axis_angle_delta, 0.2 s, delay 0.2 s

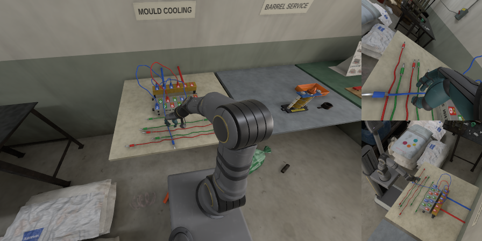R 433 136 105, 1 -4 -100, 50 87 -3, 22, tips 12 22 104, 20 56 105, 5 56 105. Base. Head -9 52. Camera 13 146 674, 62 -9 -78, -15 -99 0

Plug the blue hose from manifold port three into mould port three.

position: -1.9 0.2 -1.7; rotation: -0.10 0.12 0.99 16.1; gripper: 2.1; thumb: 0.0 0.0 0.0; index: 0.0 0.0 0.0; middle: 0.0 0.1 0.0
base: 0.0 0.0 0.0
